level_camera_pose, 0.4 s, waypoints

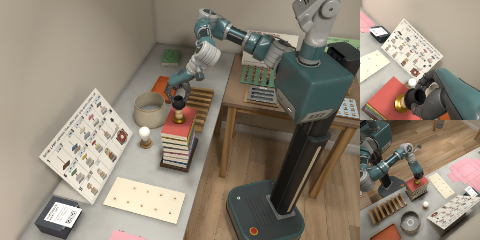R -15 715 868, 1 100 -2, -99 1 12, 31, tips 15 24 124, 24 69 125, 6 70 125, -10 42 56, -22 42 51. Base. Camera 1054, -1 69 72, 100 1 0
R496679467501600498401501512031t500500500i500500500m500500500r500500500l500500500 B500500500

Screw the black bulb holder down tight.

R496679467501600500408501539017t502508499i500497499m500494498r500499501l501500500
